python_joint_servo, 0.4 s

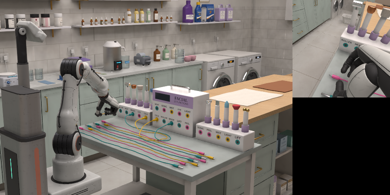R joints -31 9 108 -8 26 35, 589 373 51, -5 41 -91, 100 0 -6, 13, tips 24 42 155, 25 91 156, 9 62 105, -14 57 94, -30 56 84. Torso joints 309. Base. Camera -1011 -1597 746, 69 69 -22, 70 -71 0
arm.servo_j([-0.546, 0.160, 1.888, -0.144, 0.450, 0.609])
arm.gripper.move(0.013)
arm.move_thumb(0.024, 0.042, 0.155)
arm.move_index(0.025, 0.091, 0.156)
arm.move_middle(0.009, 0.062, 0.105)
arm.move_ring(-0.014, 0.057, 0.094)
arm.move_little(-0.030, 0.056, 0.084)
torso.move(0.309)
base.move(0.000, 0.000, 0.000)

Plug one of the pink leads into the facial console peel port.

arm.servo_j([-0.548, 0.183, 1.898, -0.076, 0.407, 0.570])
arm.move_thumb(0.024, 0.042, 0.154)
arm.move_middle(0.009, 0.061, 0.105)
